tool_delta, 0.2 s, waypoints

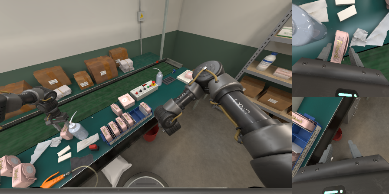R 138 610 340, 9 84 54, 99 0 -16, 50. L -583 654 325, 5 97 -24, -98 0 -18, 56. Base. Head 0 46. Camera 747, 0 72 70, 100 0 0

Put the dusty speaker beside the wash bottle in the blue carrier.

R500500500 L501500509 B500500500
